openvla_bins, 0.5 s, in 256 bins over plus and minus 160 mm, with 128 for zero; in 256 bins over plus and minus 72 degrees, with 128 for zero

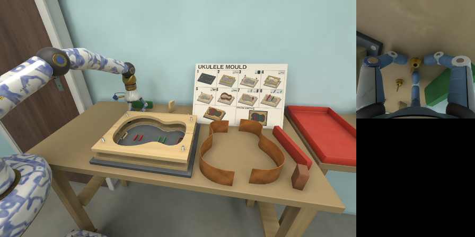R -244 -30 973, 4 86 51, 22 -50 84, 39, tips 0 -27 133, 24 14 132, -23 13 132. Base. Camera 463, -4 -86 -51

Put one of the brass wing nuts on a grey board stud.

128 131 130 128 128 128 54 128 132 128 125 127 128 131 126 128 128 128 128
